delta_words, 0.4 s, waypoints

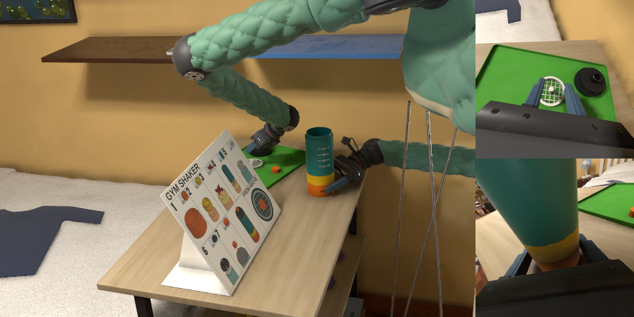R 190 862 1659, -89 29 -36, -38 1 93, 85. L -19 812 1875, -55 67 50, 67 0 74, 40. Base. Camera 889, -4 41 91, 100 9 0

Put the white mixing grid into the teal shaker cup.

R down 1 near 1 tipaway 0 close 10 L down 1 near 1 tipaway 0 B500500500
